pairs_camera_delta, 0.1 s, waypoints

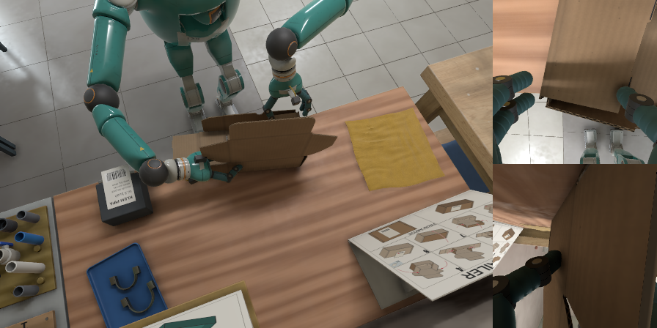R -31 -6 865, 88 -12 46, -36 -80 48, 0, tips 0 -19 143, 12 -2 143, -12 -7 142. L 124 -148 876, 18 56 81, -95 31 0, 80, tips 0 50 145, 12 -48 147, -12 -47 147. Base. Camera 1646, 1 -36 -93

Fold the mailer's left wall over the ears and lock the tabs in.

R: position x=+0 y=+2 z=+19 rotation rx=+1.0 ry=-1.8 rz=+0.7 thumb thumb_x=+0 thumb_y=+25 thumb_z=-12 index index_x=+0 index_y=-13 index_z=-8 middle middle_x=+0 middle_y=-11 middle_z=-6 | L: position x=+4 y=+5 z=+0 rotation rx=-0.5 ry=+1.2 rz=+3.8 grip=-3 thumb thumb_x=+0 thumb_y=-3 thumb_z=+0 index index_x=+0 index_y=+0 index_z=+0 middle middle_x=+0 middle_y=+0 middle_z=+0 | base forward=+0 left=+0 turn_left=+0.0
